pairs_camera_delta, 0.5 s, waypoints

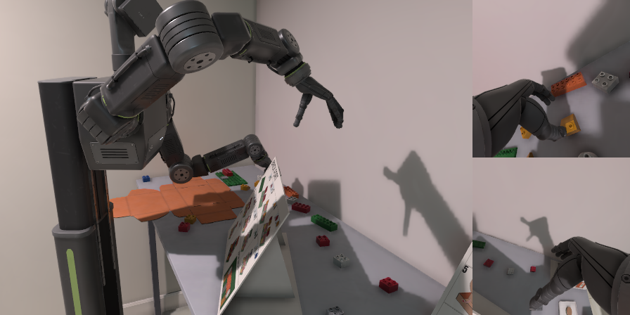R 199 -85 892, 0 96 27, 100 1 -3, 81, tips 13 -10 103, 18 89 104, 3 90 105, -11 90 102, -24 88 86. L 146 107 1507, 0 96 27, -76 18 -62, 49, tips 12 -8 104, 20 -70 106, 6 -70 106, -8 -33 55, -18 -33 50. Base. Camera 570, 0 -96 -27

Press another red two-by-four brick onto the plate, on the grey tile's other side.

R: position x=+0 y=+1 z=-1 | L: position x=+102 y=+49 z=-143 rotation rx=+0.1 ry=-10.6 rz=-2.9 grip=+1 thumb thumb_x=+0 thumb_y=+0 thumb_z=+0 index index_x=+0 index_y=+0 index_z=+0 middle middle_x=+0 middle_y=+0 middle_z=+0 ring ring_x=+0 ring_y=+0 ring_z=-1 little little_x=+0 little_y=+0 little_z=+0 | base forward=+0 left=+0 turn_left=+0.0
